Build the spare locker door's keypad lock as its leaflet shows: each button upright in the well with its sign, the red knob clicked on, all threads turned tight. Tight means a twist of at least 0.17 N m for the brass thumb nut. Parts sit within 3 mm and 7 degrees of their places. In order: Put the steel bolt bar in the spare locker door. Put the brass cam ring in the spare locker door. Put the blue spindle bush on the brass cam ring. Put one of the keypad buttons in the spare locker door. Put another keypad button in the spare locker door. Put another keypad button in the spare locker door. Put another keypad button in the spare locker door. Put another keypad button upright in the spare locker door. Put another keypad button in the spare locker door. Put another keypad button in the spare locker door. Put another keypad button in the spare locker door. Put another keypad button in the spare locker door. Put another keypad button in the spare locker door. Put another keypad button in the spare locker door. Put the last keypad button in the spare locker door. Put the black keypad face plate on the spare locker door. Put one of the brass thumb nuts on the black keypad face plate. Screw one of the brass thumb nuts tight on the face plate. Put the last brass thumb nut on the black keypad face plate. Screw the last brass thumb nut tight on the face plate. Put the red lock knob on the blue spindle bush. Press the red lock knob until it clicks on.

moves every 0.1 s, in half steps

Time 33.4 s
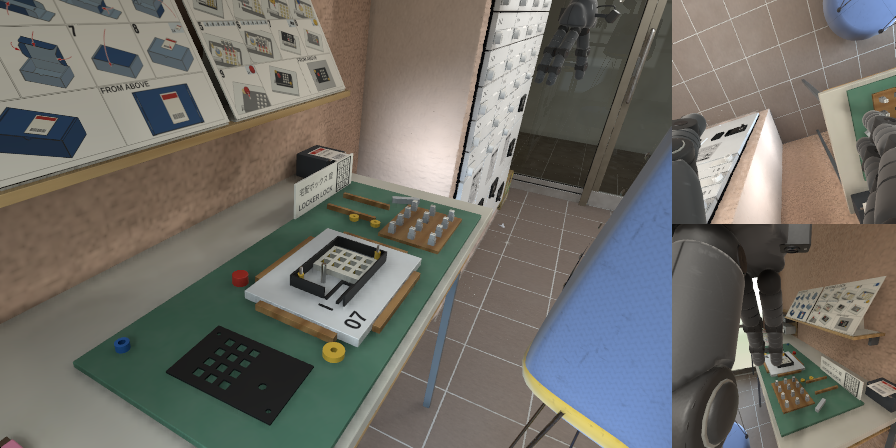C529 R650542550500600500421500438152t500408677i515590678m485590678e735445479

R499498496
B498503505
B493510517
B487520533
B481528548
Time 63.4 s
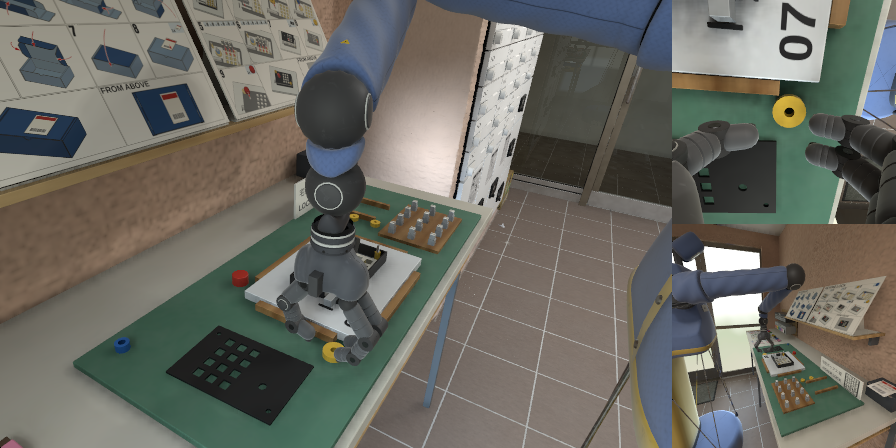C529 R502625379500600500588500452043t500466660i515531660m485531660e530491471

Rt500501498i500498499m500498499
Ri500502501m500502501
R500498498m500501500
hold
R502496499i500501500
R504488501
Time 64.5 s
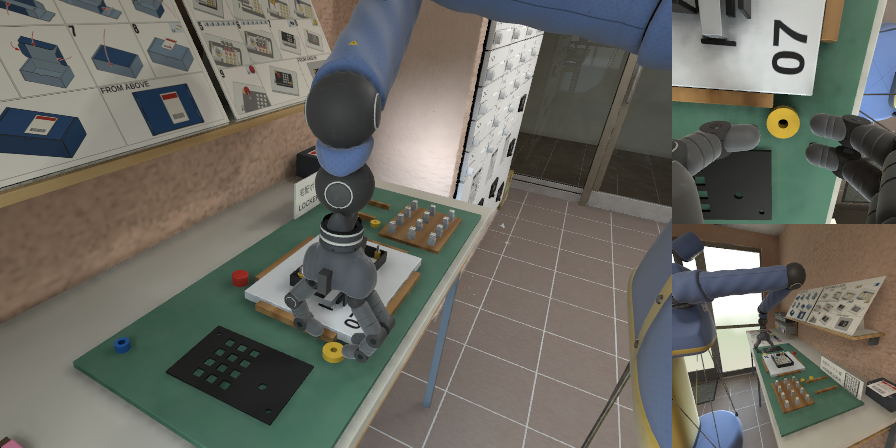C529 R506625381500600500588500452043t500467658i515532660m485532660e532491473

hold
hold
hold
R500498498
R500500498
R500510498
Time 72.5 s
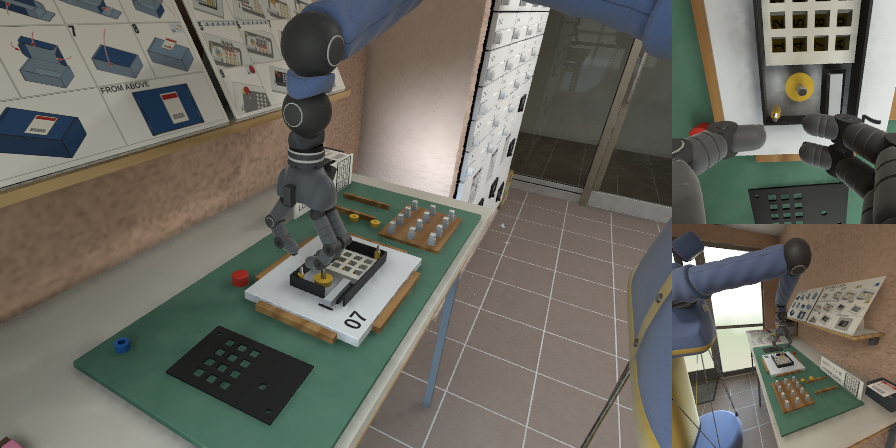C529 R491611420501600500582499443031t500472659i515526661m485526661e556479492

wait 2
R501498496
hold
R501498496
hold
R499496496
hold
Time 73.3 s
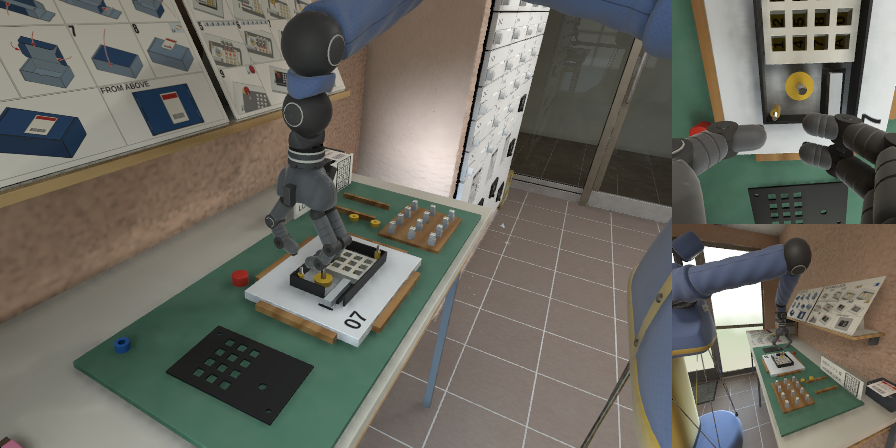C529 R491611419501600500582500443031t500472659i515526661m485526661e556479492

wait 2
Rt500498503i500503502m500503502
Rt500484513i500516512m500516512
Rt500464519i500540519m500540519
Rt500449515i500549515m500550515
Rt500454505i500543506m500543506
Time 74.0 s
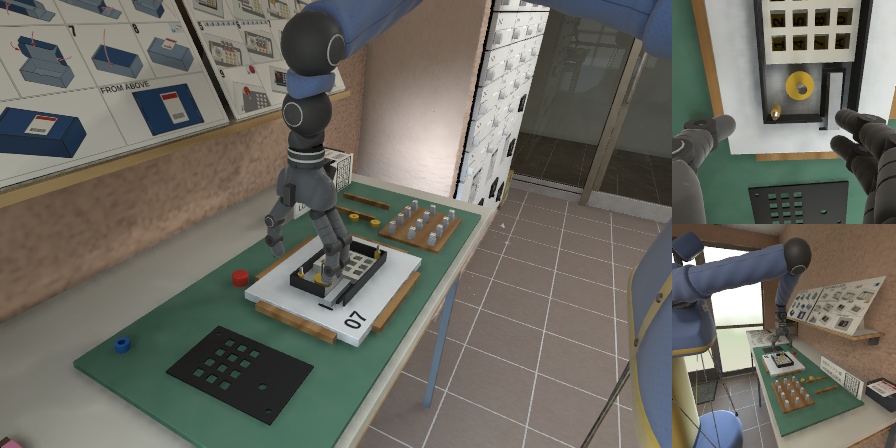C529 R491611419501600500582500443118t500429679i515570680m485570680e556479492

Rt500470499
Rt500486497i500515498m500514498
hold
hold
R490500491500506502500t500508500i500491500m500491500
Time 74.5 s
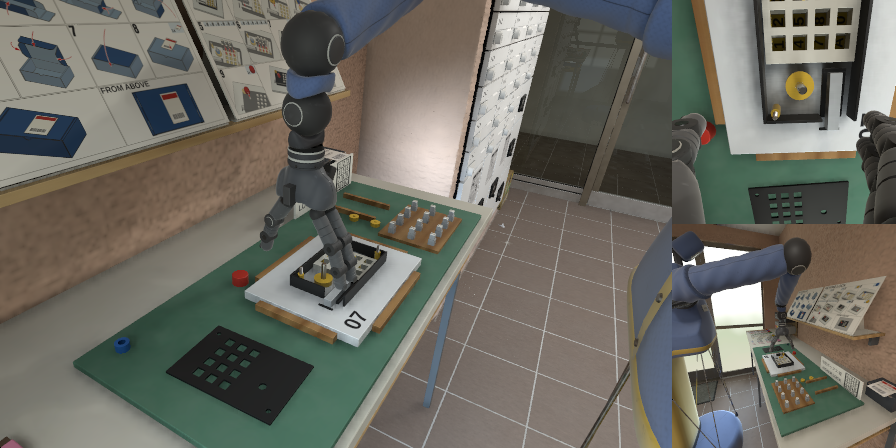C529 R491611419500600500582500442152t500409677i515591678m485590678e556479492

R476500482500514502500t500512500i500488500m500488500
R459500474501522504500t500512500i500489499m500489499
R448500467501526506500t500509499i500490499m500490499
R445502464499530506500t500507500i500489500m500489500
R445502464499530506500t500506500i500488500m500488500e463516473
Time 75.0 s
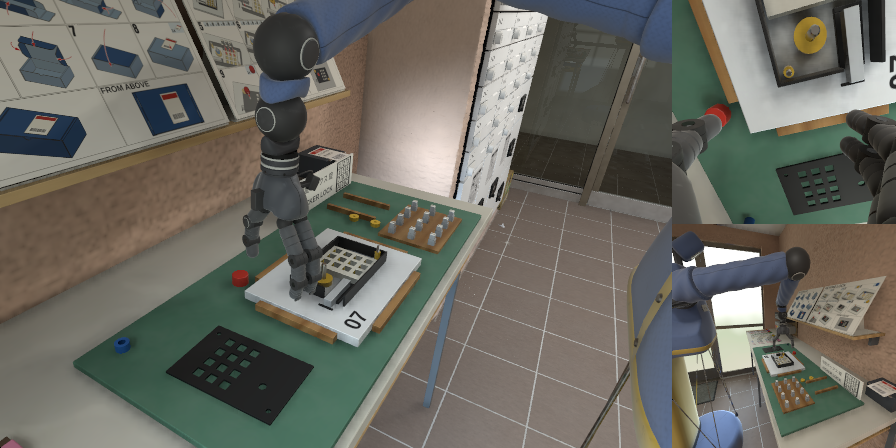C529 R478612412496600500566502425123t500425677i515571678m485570678e548483487

R444500466499530506500t500506500i500488500m500488500e465514473
R445500464498530508500t500507500i500489500m500489500e467518474
R445502464498530508500t500507500i500488500m500488500e469522476
R445502464498530508500t500508500i500488500m500488500e467522474
R445500464496530507500t500509500i500488500m500488500e469522474
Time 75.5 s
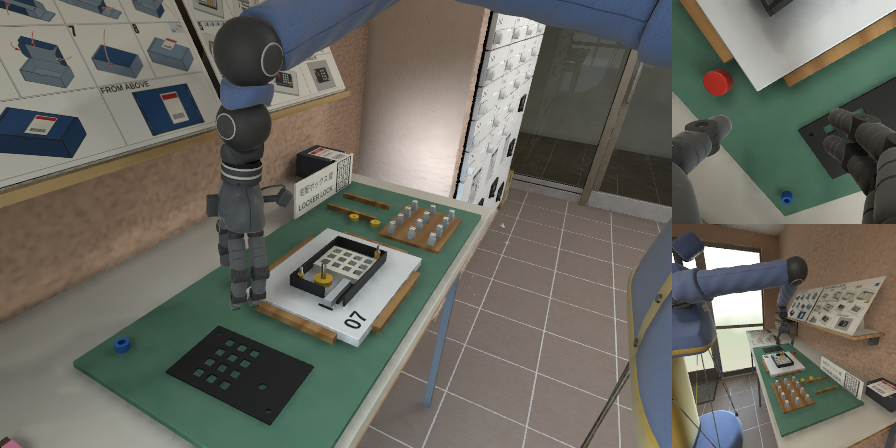C529 R462612403491600500542504409094t500436677i515553678m485552678e538486478

R445500464497530505500t500509500i500488500m500488500e470520472
R444500466497530505500t500509500i500488500m500488500
R444500466496530507500t500509500i500488500m500488500
R445500464496530507500t500510500i500488500m500488500
R445502464496528507500t500511500i500488500m500488500
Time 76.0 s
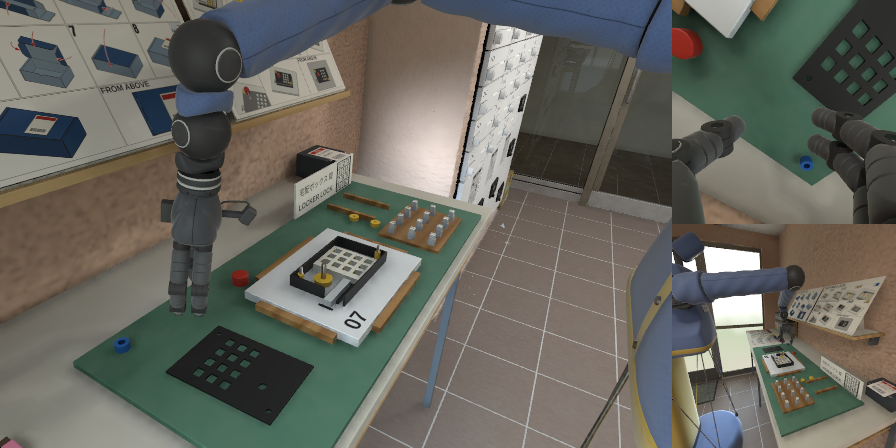C529 R446613394486599499514501401062t500450677i515535678m485534678e529492470

R445502464496528507500t500512500i500488500m500488500
R444502466494530507500t500512500i500489500m500494500e472522469
R446504467494530507500t500512500i500494500m500495500e473518467
R448504467494528507500t500513500i500496500m500496500e473526467
R450506468494526507500t500513500e478530472
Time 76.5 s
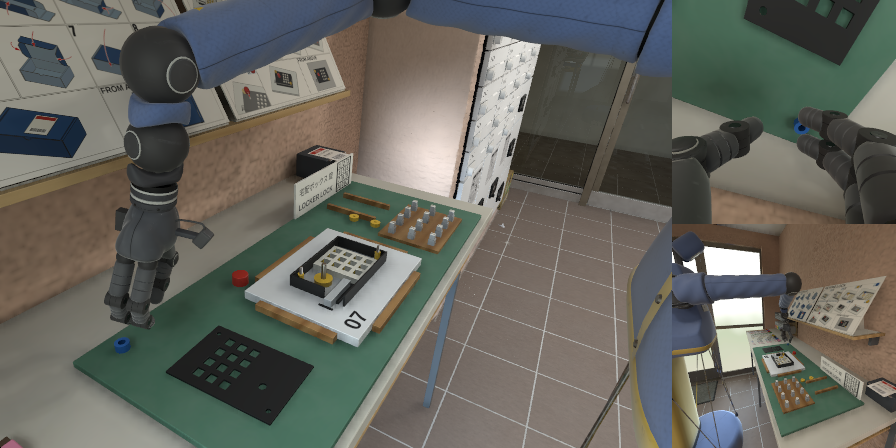C529 R431615385480598499486496401032t500469677i515523678m485524678e521497460

R452506468494524507500t500502499i500497499m500497499
R457512471495524505500t500503500i500499500m500499500
R463516475497522505500t500503500
R477518484i500501500
R493516494500504502500
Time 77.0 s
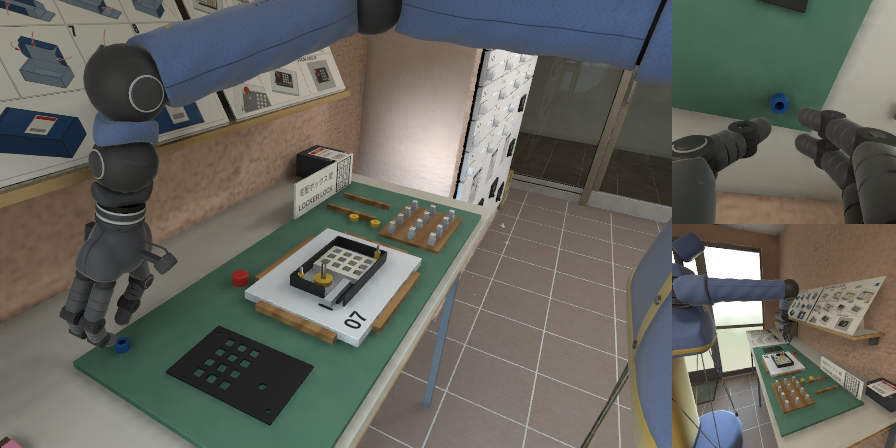C529 R421619380477597499470492405024t500476677i515522678m485523678e516504453

R500510498
hold
hold
hold
R504510499
R508522502500498500500
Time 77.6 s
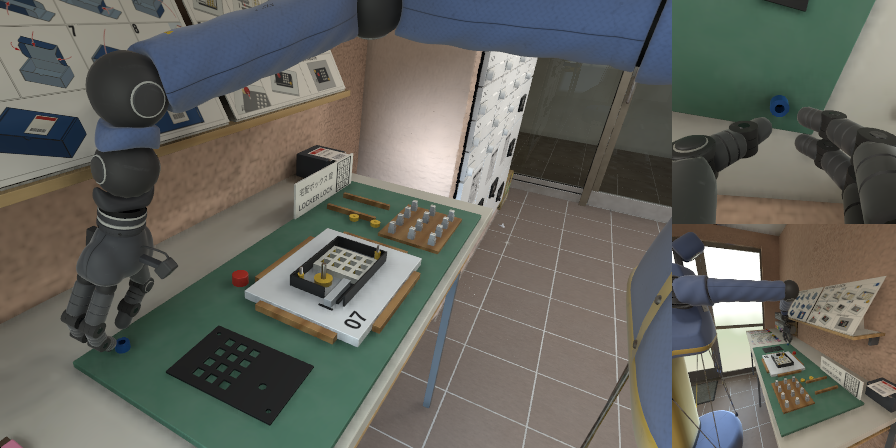C529 R421621380477597499470492405024t500476677i515523678m485523678e516506453

R506526501
R502522499
R501514496
hold
Rt500504500i500495500m500495500
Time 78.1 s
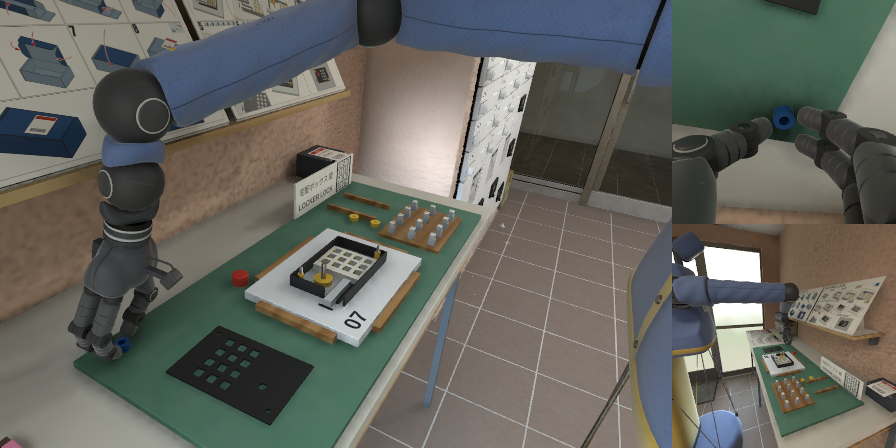C529 R422626380477597499470492405024t500477676i515523678m485523678e516509453

hold
Rt500505500m500495500
Rt500505500i500495500m500494500
Rt500505500i500495500m500495500
Rt500501500i500501500m500494500
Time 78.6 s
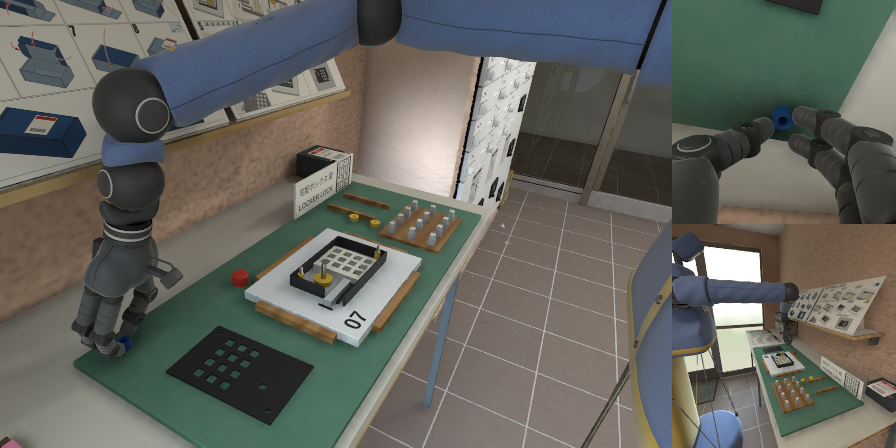C529 R422625381477597499470492405015t500478677i515517679m485515678e516508453

Ri500501500m500494500
Rm500494499
Rt500502499i500498499m500499499
Rt500506498i500496499m500499499
Rt500509497i500494498m500497498
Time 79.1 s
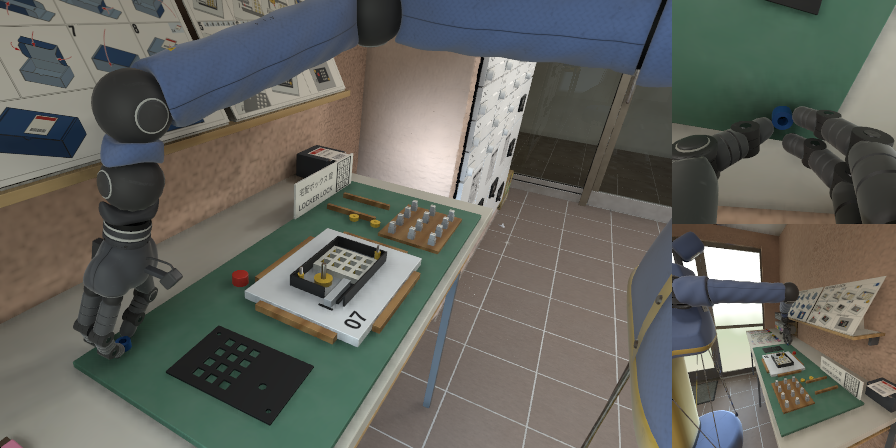C529 R422626381477597499470492405013t500478677i515518678m485509677e515508453

Rt500510497i500493498m500496498
hold
hold
R501488496
R507474498500498502500e504484507
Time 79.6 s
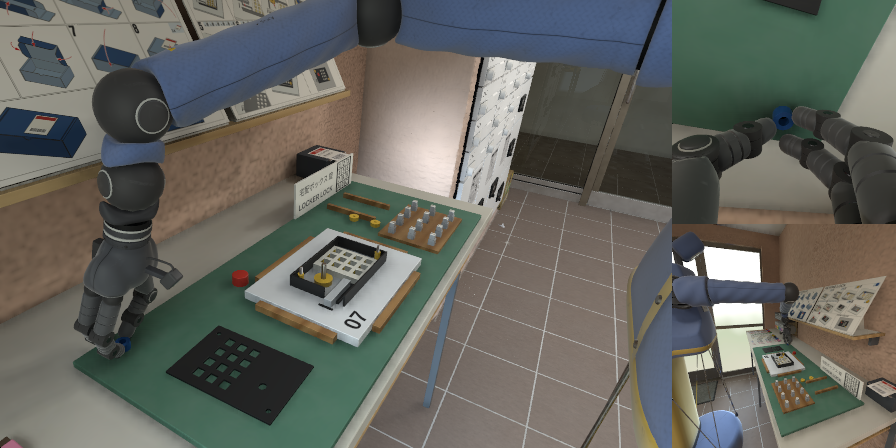C529 R422625380477597499470492405008t500481676i515518678m485506676e516508453

R526460510500488500500t500505499m500500501e518468527
R551454527501474496500t500501500i500494498m500502502
R578460545501460494500m500502501
R594468555501450494500t500502499
R605476558501446494500t500504498i500493497m500500499e570470585
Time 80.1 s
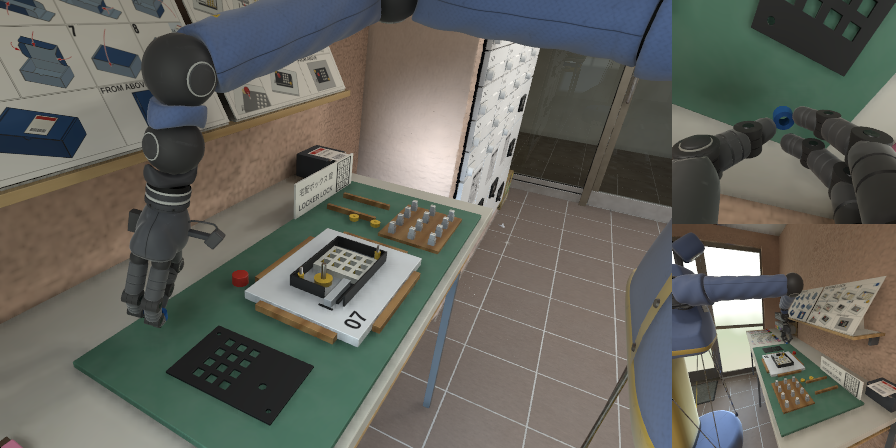C529 R438616389480598494498493400010t500480677i515518679m485508677e527498468

R607476558501446496500t500505498m500499499e579464585
R607476558499444496500t500506498i500492497m500498499e583466582
R609478561499444496500
R607474560499444496500t500506498
R609478559497444497500m500499500
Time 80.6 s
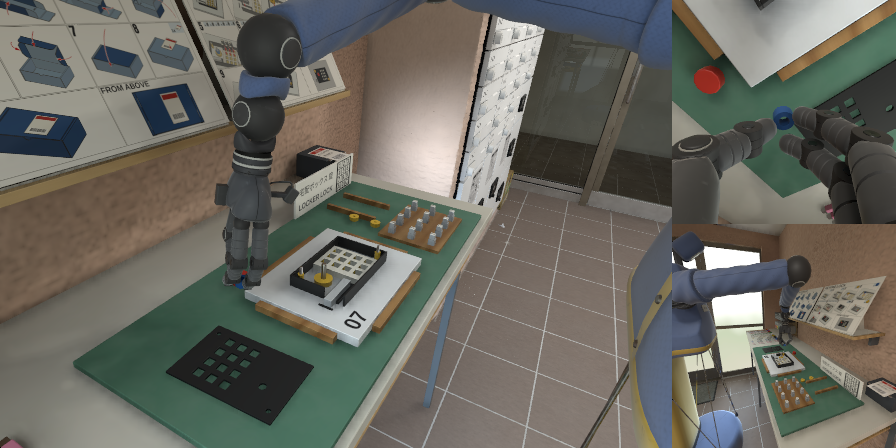C529 R467610405487598486547493412008t500481676i515518678m485506676e550489490

R605476558496444499500e598476564
R603478558496444499500e597476558
R593478551496450499500e591480550
R580484542496460501500
R560498533496468501500
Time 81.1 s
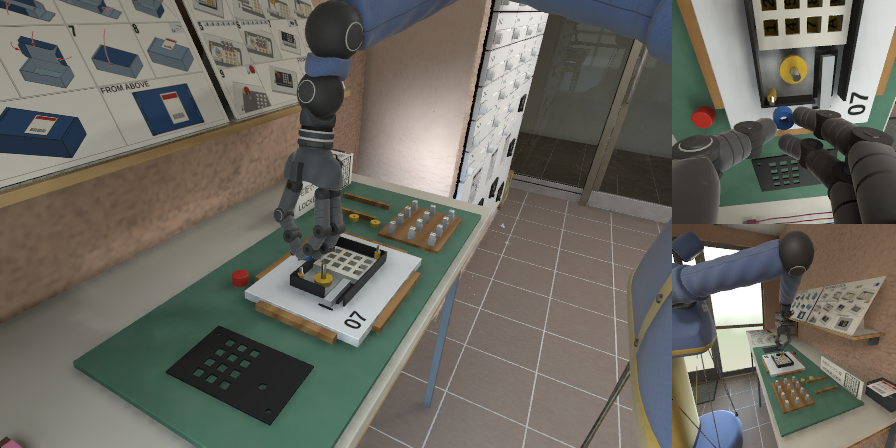C529 R493605420494597478582492443008t500481676i515518678m485505676e575484505

R544512523498476500500
R522518509
R506518499500496498500t500505498
R500510498t500502500i500494498m500502501
R500502498m500503501
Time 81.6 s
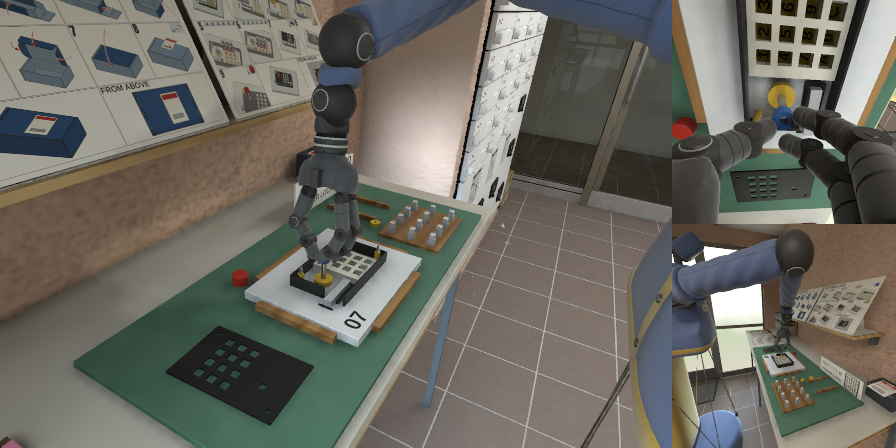C529 R499609423497597476588491453008t500481676i515518678m485506676e580487508

hold
hold
R502502499i500495498
R502508499
R502516499
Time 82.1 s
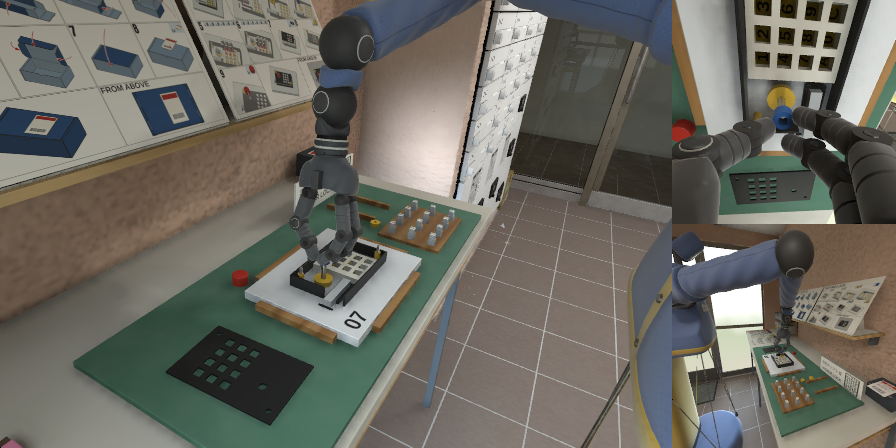C529 R499610423497597476588491453011t500480677i515517678m485508677e580487508

R501524496
R501530496e497518503
R502530499e496516501
R500520498
R501510496
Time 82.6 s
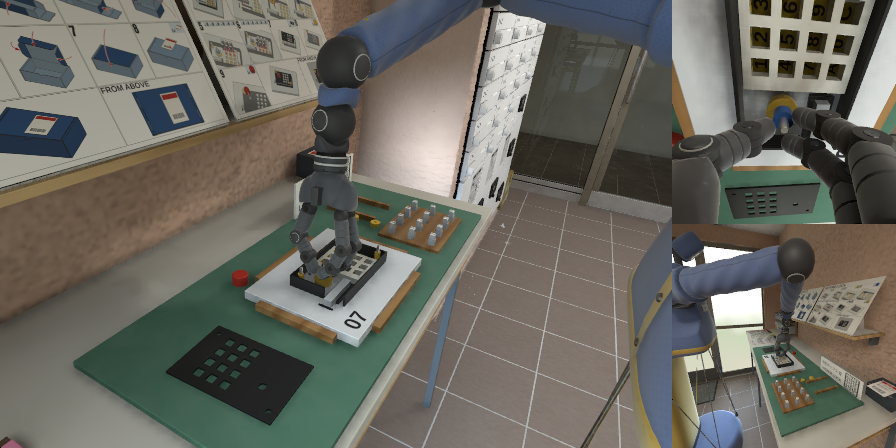C529 R499618423497597476588491453011t500480677i515517678m485508677e578491508

R501504496
hold
R500498498
hold
hold
